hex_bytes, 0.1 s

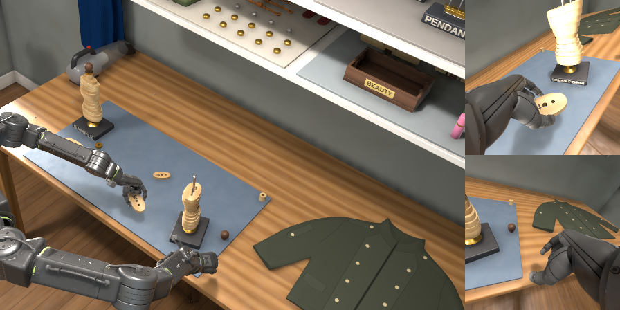R 74 1478 1017, -12 92 37, 95 0 31, 25, tips 13 13 104, 13 65 105, 6 37 62, -9 34 56, -18 33 50. L -165 1490 1264, 20 93 -30, -84 0 -54, 23, tips 13 -16 105, 13 -67 105, 5 -38 53, -9 -36 47, -18 -35 43. Base. Camera 1596, 8 70 71, 99 -11 0

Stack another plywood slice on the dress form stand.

7DE81783D800800800B118008008008008008008008008008008008008008008008057FD7E97EF7E9839E4D8058108077FB7ED806800800800800800800800800800800800800
